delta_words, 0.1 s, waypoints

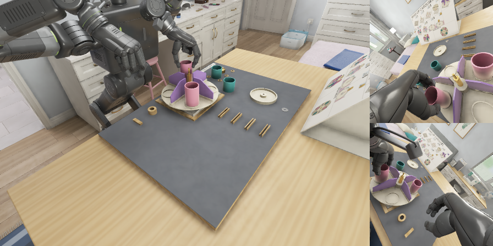R -165 263 531, 0 100 0, 96 0 -28, 15, tips 15 32 124, 24 62 125, 7 62 126, -10 41 66, -21 39 59. L -10 333 732, 0 100 -1, -100 0 -7, 40, tips 15 -17 124, 23 -72 126, 6 -72 126, -10 -42 56, -22 -42 51. Base. Camera 1341, -3 66 75, 100 5 0

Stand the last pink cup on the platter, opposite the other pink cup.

R right 0 tipaway 0 close 1t500500500i500500500m500500500r500500500l500500499 L right 4 down 3 near 1 tipaway 4 tipright 1 close 14t501485498i499506499m500508498r500501500l500500500 B500500500
